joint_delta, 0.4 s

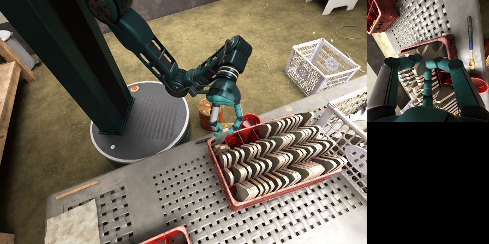R joints 9 24 113 -82 -111 -120, 415 -236 173, -2 -52 -85, 46 76 -47, 18, tips 0 -22 152, 4 2 144, -22 13 152. Torso joints 175. Camera 396 -575 697, -16 56 -81, 99 13 -10

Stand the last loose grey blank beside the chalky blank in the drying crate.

R500463463529512580485t499516493i499500499m524491488
